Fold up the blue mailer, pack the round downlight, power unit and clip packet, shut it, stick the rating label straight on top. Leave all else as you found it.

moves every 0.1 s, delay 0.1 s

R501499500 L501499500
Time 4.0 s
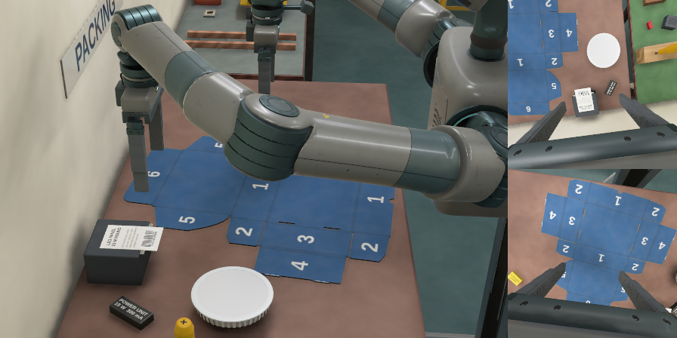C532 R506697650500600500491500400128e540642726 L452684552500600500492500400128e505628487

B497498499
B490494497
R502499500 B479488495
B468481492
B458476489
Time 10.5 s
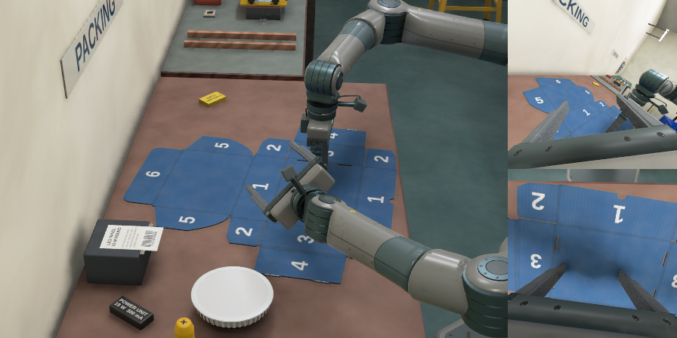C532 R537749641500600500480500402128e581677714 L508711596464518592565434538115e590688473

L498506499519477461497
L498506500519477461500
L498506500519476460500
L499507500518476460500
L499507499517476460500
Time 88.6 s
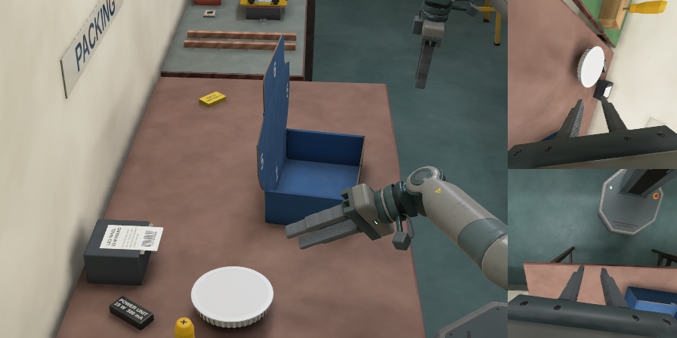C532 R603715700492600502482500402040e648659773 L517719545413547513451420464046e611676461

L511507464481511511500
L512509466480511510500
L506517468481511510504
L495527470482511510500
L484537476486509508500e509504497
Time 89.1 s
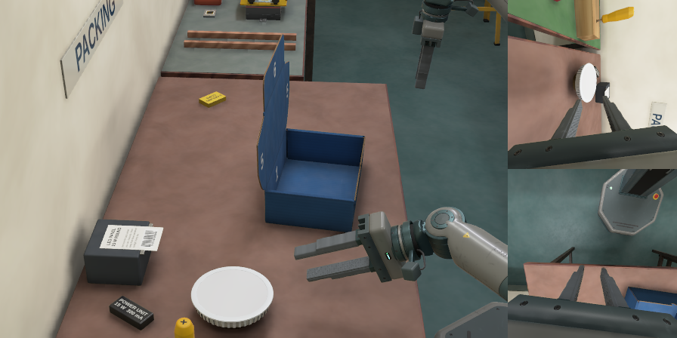C532 R603715700492600502482500402040e648660773 L520724530409538516461408495050e632690453

L478545487491505505500e484493503
L479542497
L484531502
L491517503
L497507501500500500500
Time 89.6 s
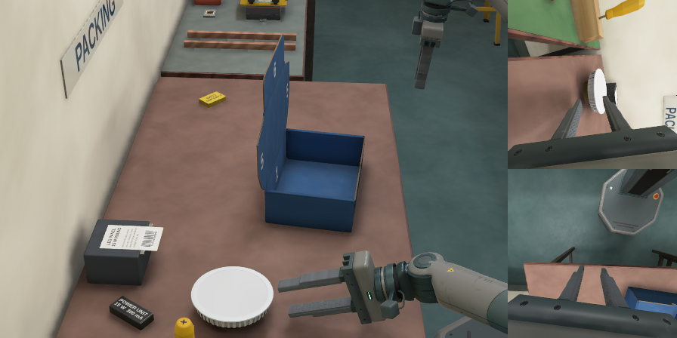C532 R603715700492600502482500402040e648660773 L512739526408534518466406506050e629690454

hold
hold
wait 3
R502499501
R503499501 L501497500
hold
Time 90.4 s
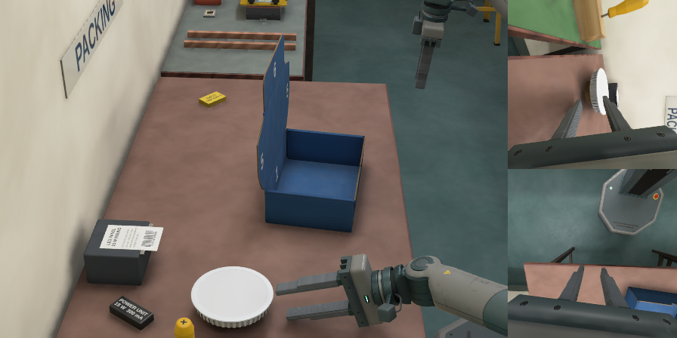C532 R603715701492600502481500402040e648660774 L512741526408534518466406506050e628689454

hold
hold
L500499501
hold
L498500501
L486502503
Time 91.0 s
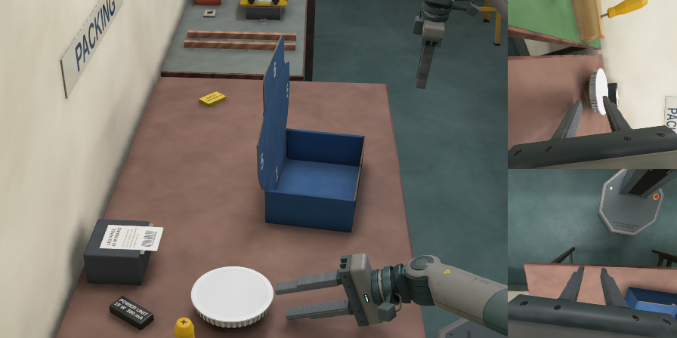C532 R603715701492600502482500402040e648660774 L512740526408534518466406506050e627689454

L472504505
L464503507
L466502507500500500485
L476499506
L487498503
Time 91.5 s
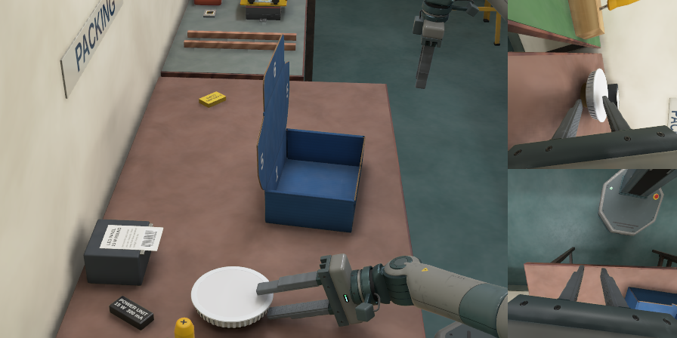C532 R603715701492600502481500402040e648660774 L501742528408535518466406506035e616687459

L495498502
hold
hold
hold
L501493500
L501488500500500500493
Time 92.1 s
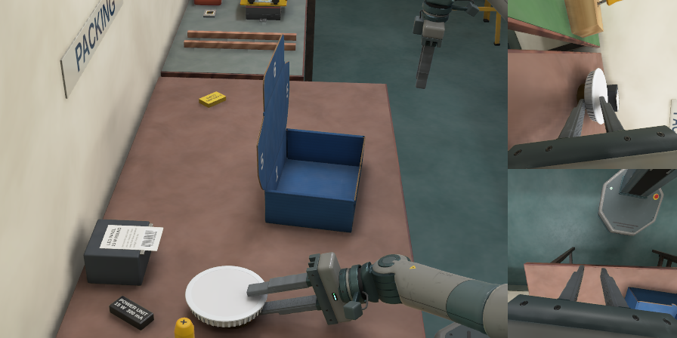C532 R603715701492600502482500402040e648660774 L498742529408534518466406506035e614686459

L500483500
L499480501499500500490
L498476501
L497469502
L498455501
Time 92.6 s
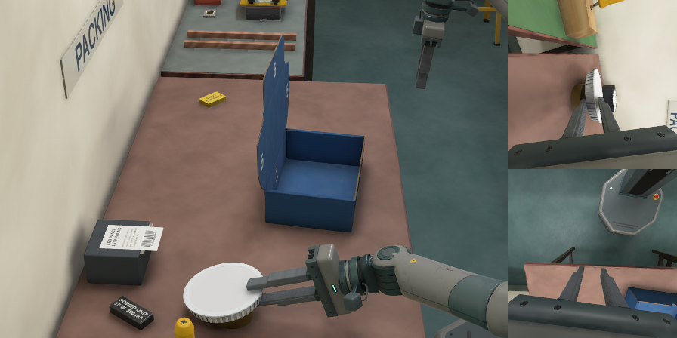C532 R603715701492600502481500402040e648660774 L498736529408535517465406507028e615686459

L501441502500501501500
L508433506500503500490
L516433511498505499500
L531445522496510496500
L544460531494514493500
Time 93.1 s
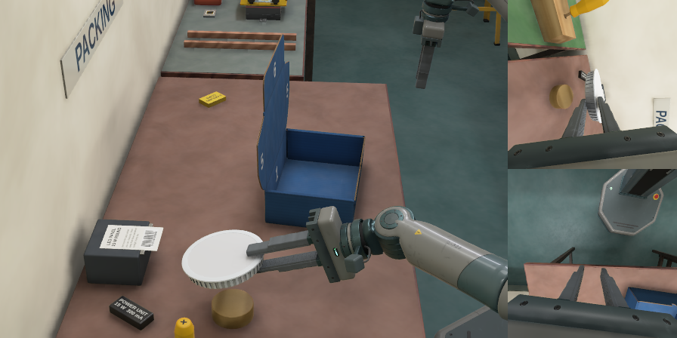C532 R603715701492600502482500402040e648660774 L500713531410538520464407509028e621683457

L554474539493518491500
L557483543492520491500
L554488549493521491500
L549492554493522492500
L540494561495523493500
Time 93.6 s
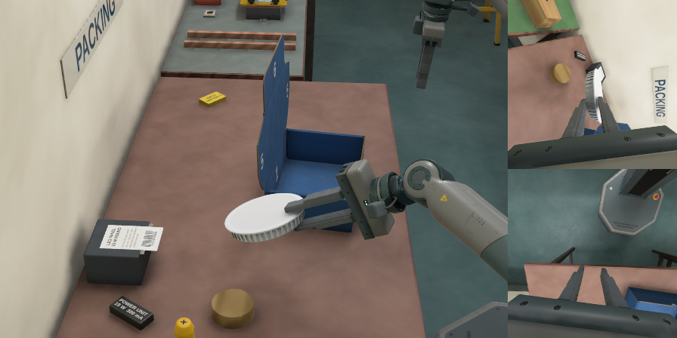C532 R603715701492600502482500402040e648660774 L520703547423552537457415529028e623681456

L532497567497524494500e471476513
L524499571499524496500e465470518
L520500573500524496500e459467524
L518500574500524497500
L518500575500524497500
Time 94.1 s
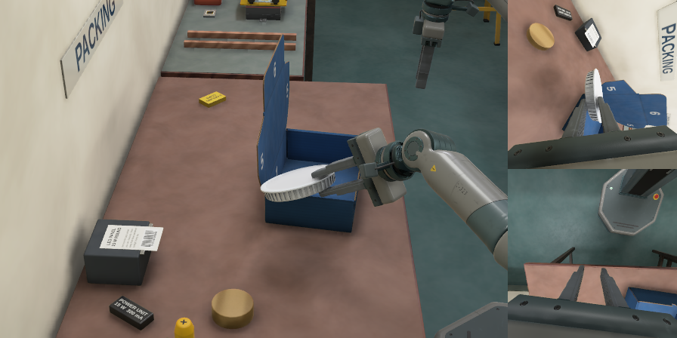C532 R603715701492600502482500402040e648660774 L531703572441559555462419545028e613672461

L517500575500524497500
L516501574500523497500e449475541
L513506573500521497500e448476547
L510510572500519497500e447481552
L506518570499515497500e448484555
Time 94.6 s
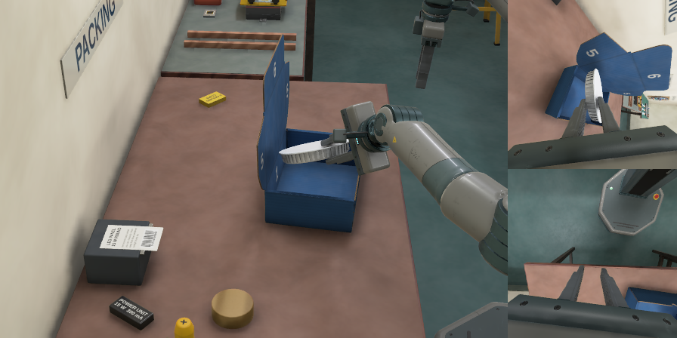C532 R603715701492600502482500402040e648660774 L538704604467562571476422558028e589659479

L502524568498512498500e449489558
L498532564497509499500e451494561
L496537558497507499500e456500559
L497542544497505499500
L498544529
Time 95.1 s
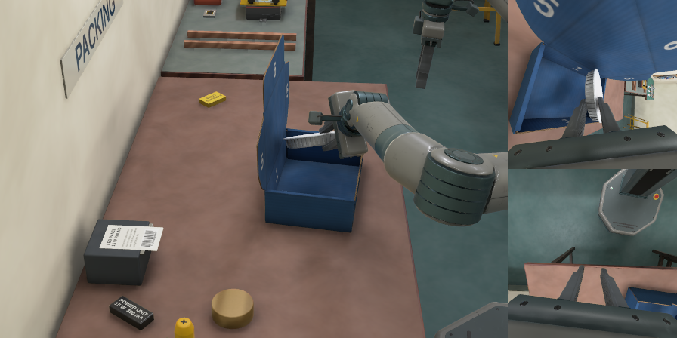C532 R603715701492600502482500402040e648659774 L538714629480566572483425564028e573656498

L499538514
L500528505
L501516500499500500500
L502509499496500499510
L502510496493500498506
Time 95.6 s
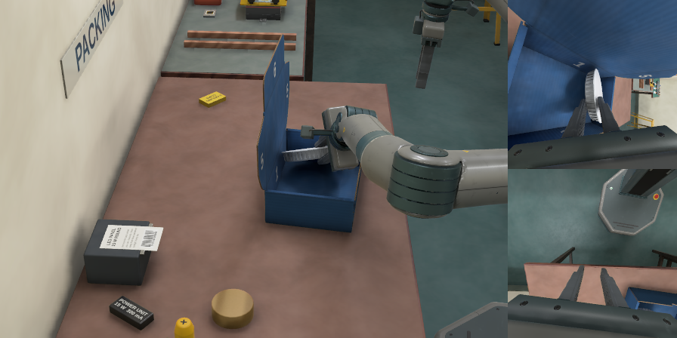C532 R603715701492600502482500402040e648660774 L537728636482568572484426566028e566661507

L502514494491500497512
L502521492490500497500
L503524492491500498522e494497514
L503524495493500499500
L502521496496500500518
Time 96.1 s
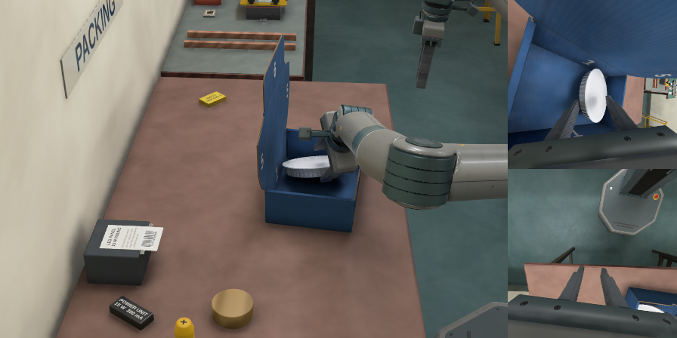C532 R603715701492600502481500402040e648660774 L538735634485577562481436574068e564659512

L502515494
L503508490500500500500
L504503486
L505500485
L504499489
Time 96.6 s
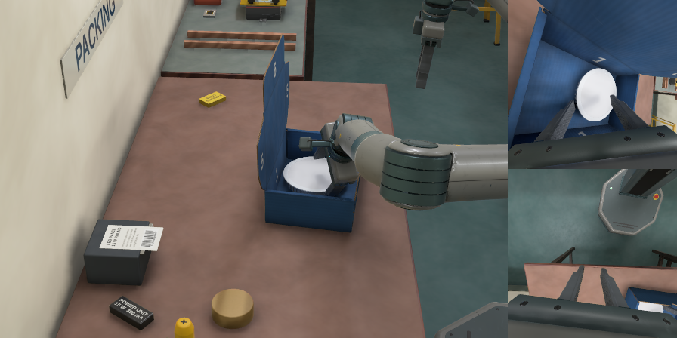C532 R603715701492600502482500402040e648660774 L539740631485578561481438576086e564661510

hold
hold
hold
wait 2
L501500498
hold
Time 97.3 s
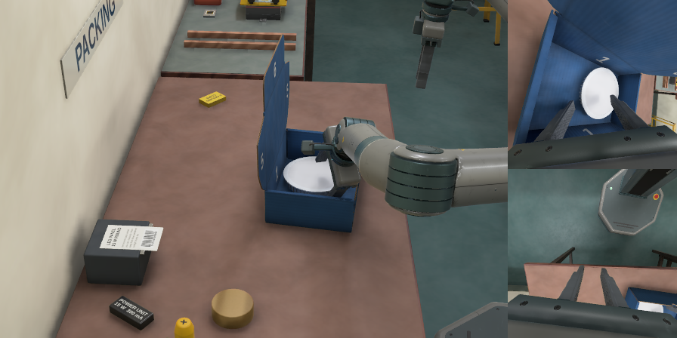C532 R603715701492600502481500402040e648660774 L539740629485578561481438576086e565661508

L501500498
hold
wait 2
L503482488499499500500
L506465477497498499500
L507449471492494497500e521464485
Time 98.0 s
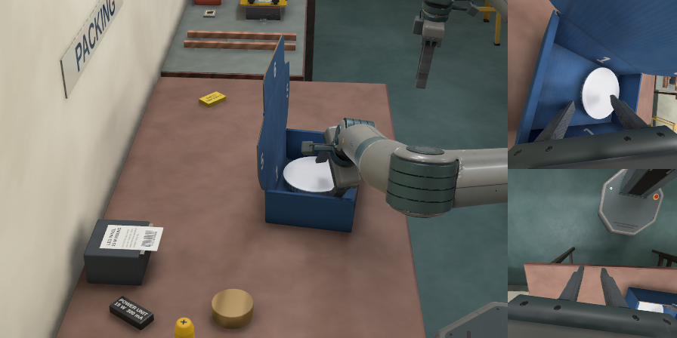C532 R603715701492600502482500402040e648660774 L539740628485578560481438576086e565661508

L507444473488491496492e519454498
L504444477484489494500e515448511
L501448478483487493486e513451516
L496459473486485492500e513463510
L491472467490482492500
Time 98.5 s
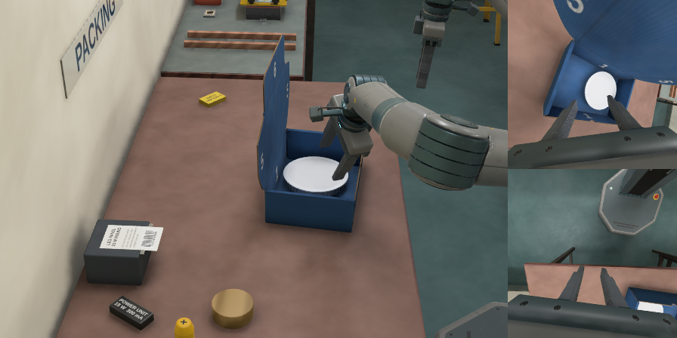C532 R603715701492600502481500402040e648660774 L541719617484587546468451581072e573644506

L486485461495480492500
L482493458498479492500
L480498457500478492500e511505480
L479500457500478492496e510505481
L479500458500478492500e510505482
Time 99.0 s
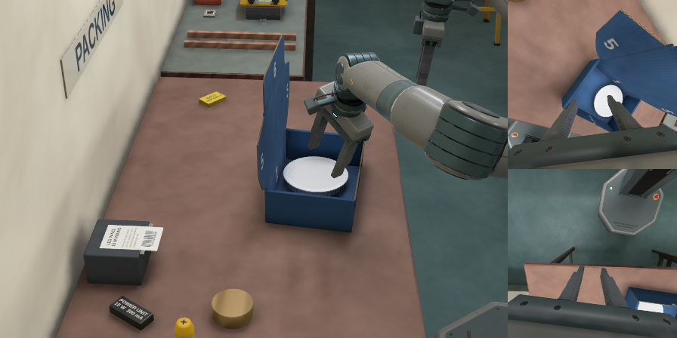C532 R603715701492600502482500402040e648660774 L535712602484593534442463573072e579639501

L479500458501478492500e510506483
L480500457501478493500
L480500457500478493500
L480500457500478493500
L479500457500478493500e507505488
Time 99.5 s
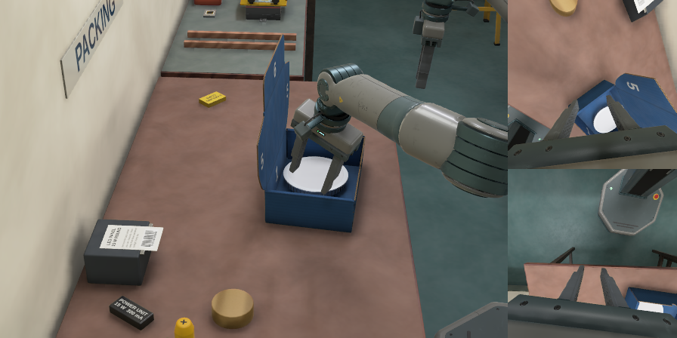C532 R603715701492600502482500402040e648660774 L526713585484594530419470550068e583642494

L479501457500478494500e505507489
L479500457500478494497e503513488
L479500457500478494500
L481500459500479494500
L487500471500484496500
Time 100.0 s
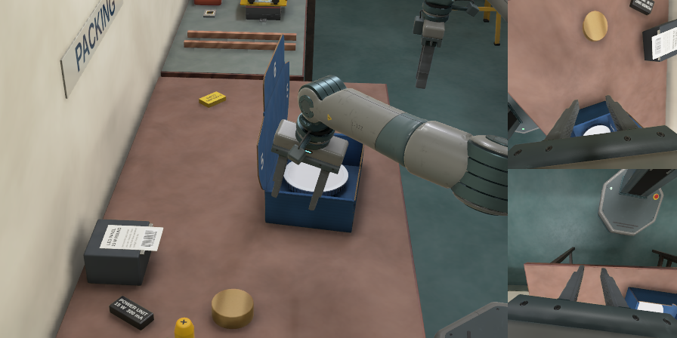C532 R603715701492600502482500402040e648660774 L517713566485596526404480519065e586647487

L493499484
hold
L500499499
hold
hold
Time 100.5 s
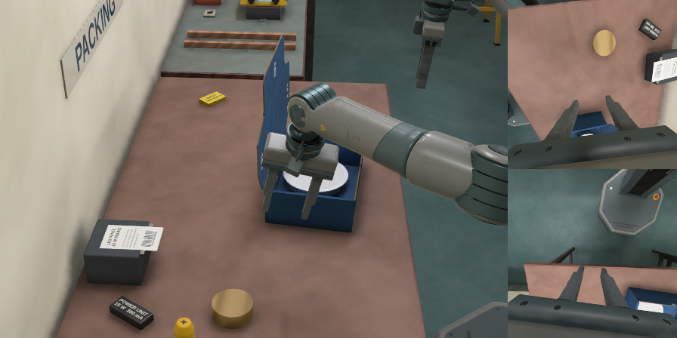C532 R603715701492600502482500402040e648660774 L514713560485596524402482509065e587648486

hold
hold
hold
hold
L501499501
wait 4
B503500500
B511501500
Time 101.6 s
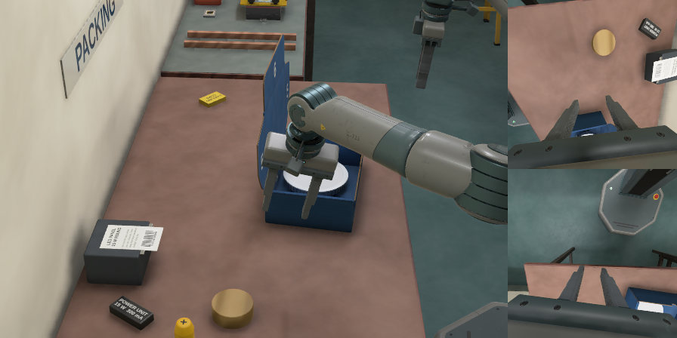C532 R603715701492600502482500402040e648660774 L514713561485596524402482509065e586648486

B524501500
L498501500500500499500 B537502500
B547503500
B553504500
B555503501
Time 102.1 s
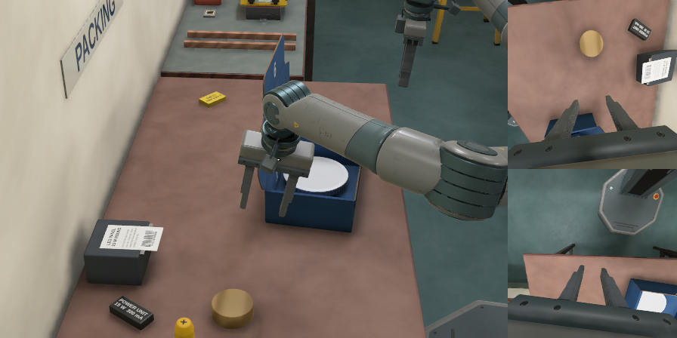C532 R590715703492600502482500402040e634660776 L500713563485596524402482509065e572648489

B554503501
B551503501
B544503500
B534502500
B522501500
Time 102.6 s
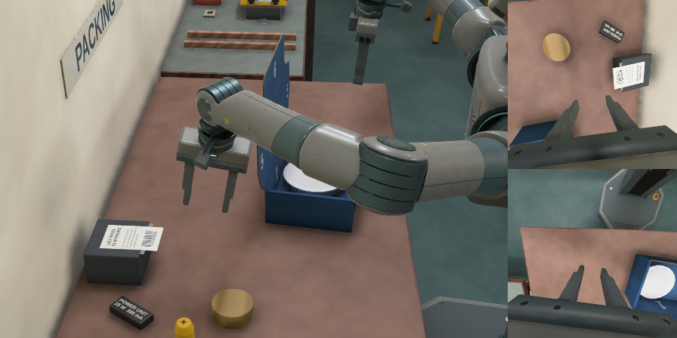C532 R561715707492600502482500402040e605659780 L471714566486596524402483509065e543648492

hold
hold
hold
hold
hold
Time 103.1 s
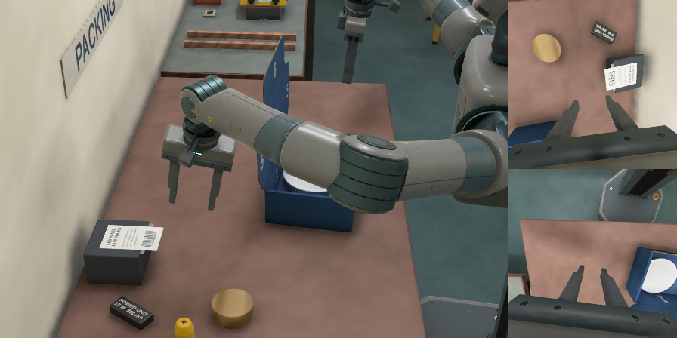C532 R558714707492600502482500402040e602659780 L469712567485596524402482509065e541648493

hold
hold
hold
L502498500
hold
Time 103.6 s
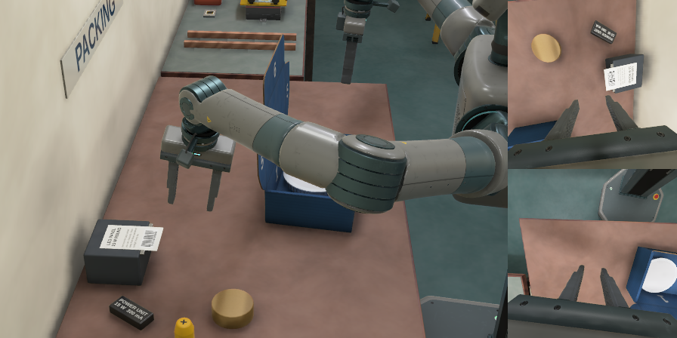C532 R557715707492600502482500402040e602660780 L468713567485596524402483509065e541648493

hold
L494501490500493499500
L488504481500486497500
L483506472500480496500
L481507470501478495500
L480506470501477495500e494511500
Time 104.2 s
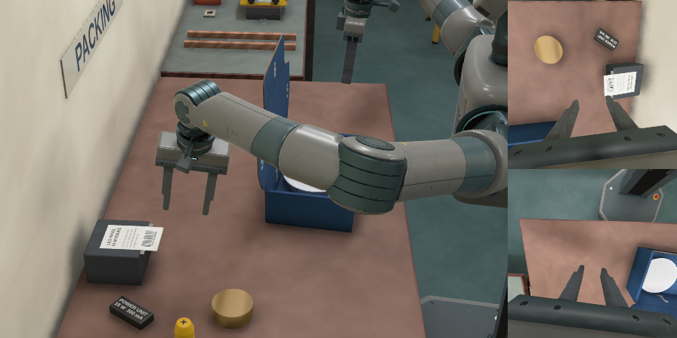C532 R557715707492600502482500402040e602660780 L464714561485596522401486494065e541649493

L480506470500477495500
L480505470500478496500
L481506470500478496500
L481506470500478496500
L481506470500477496500
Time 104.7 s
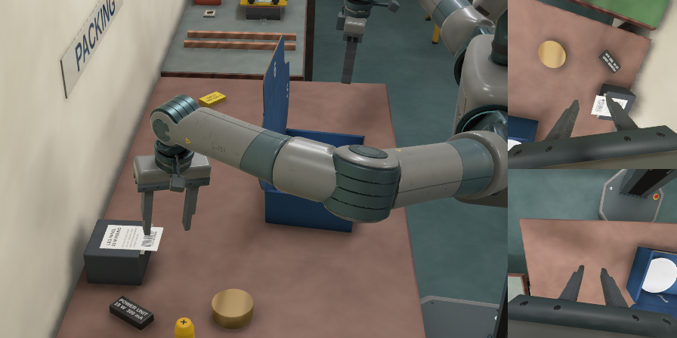C532 R557715707492600502482500402040e602659780 L456717549485597518407493463065e539652493

L480506470500477496500
L480506470500477497500e491509506
L481508470500477497500e489510507
L481511471500477497500
L481519472500478497500
